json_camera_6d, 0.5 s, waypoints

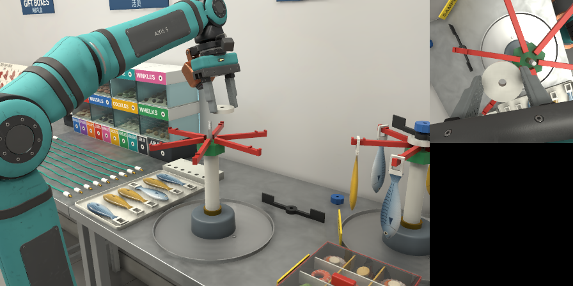R 21 -91 965, 19 97 11, -78 22 -58, 54. Base. Camera 528, -3 -95 -31
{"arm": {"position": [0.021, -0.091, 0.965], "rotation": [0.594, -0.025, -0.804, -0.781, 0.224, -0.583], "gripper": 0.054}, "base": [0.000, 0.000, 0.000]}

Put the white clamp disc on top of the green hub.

{"arm": {"position": [-0.010, -0.073, 0.927], "rotation": [0.570, -0.019, -0.821, -0.801, 0.209, -0.561], "gripper": 0.044}, "base": [0.000, 0.000, 0.000]}
